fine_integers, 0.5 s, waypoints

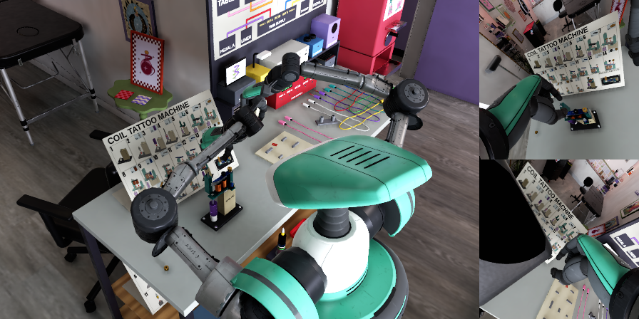R 473 -260 1199, 0 0 -100, 98 18 0, 10, tips 15 29 124, 15 65 126, 6 43 74, -10 40 66, -21 39 60. L 465 -104 1155, 8 -15 -99, -96 -27 -4, 9, tips 15 -30 125, 15 -64 125, 7 -44 74, -10 -40 66, -22 -39 60. Base. Camera -223 566 1950, 51 -56 -65, -74 -67 0
47251,-25966,119861,-20100,-24091,30,1009,1511,2891,12427,1507,6473,12570,602,4327,7429,-992,4015,6615,-2130,3930,5956,46533,-10394,115452,24421,-18538,2377,895,1523,-2970,12471,1531,-6356,12522,668,-4374,7434,-979,-3993,6622,-2156,-3929,5957,0,0,0

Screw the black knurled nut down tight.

47204,-25946,119797,-20100,-24089,18,1013,1523,2870,12431,1564,6509,12578,590,4314,7488,-994,4028,6579,-2105,3940,5958,46536,-11755,110393,26108,-17965,403,906,1529,-3168,12420,1474,-6368,12526,665,-4365,7434,-984,-4000,6569,-2119,-3874,5892,-17,13,3
